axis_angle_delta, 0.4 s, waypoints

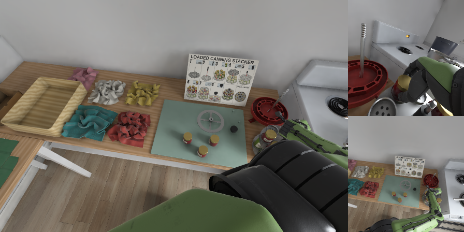R 217 -742 155, 19 -27 -94, -23 -95 23, 46, tips 15 15 124, 24 77 125, 6 76 125, -10 43 56. Base. Head -25 57. Camera 113 -30 884, 49 -23 -84, -42 -91 0

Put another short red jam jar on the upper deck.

position: 0.0 0.0 0.0; rotation: -0.04 0.99 0.14 0.1; gripper: 5.4; thumb: 0.0 -0.5 0.0; index: 0.0 0.5 0.0; middle: 0.0 0.5 0.0; ring: 0.0 0.0 0.0
base: 0.0 0.0 0.0
